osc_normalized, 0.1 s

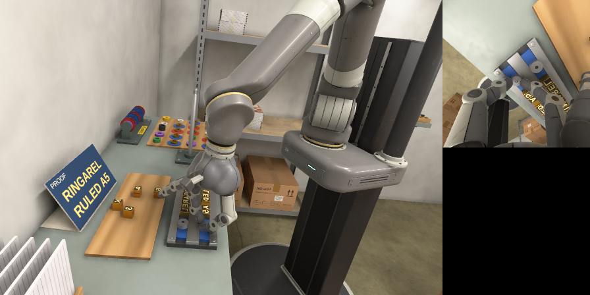R 504 152 49, 3 -6 -100, 46 -89 7, 14, tips 0 -20 176, 30 124 157, 0 18 178, -30 125 157. Base. Camera 726 636 463, -40 -83 -39, -91 38 13

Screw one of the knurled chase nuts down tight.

[0.000, 0.000, 0.000, -0.003, 0.017, -0.361, 1.00, 0.000, 0.007, 0.000, 0.000, 0.000, 0.000, 0.000, 0.000, 0.000, 0.000, 0.000, 0.000, 0.000, 0.000, 0.000]
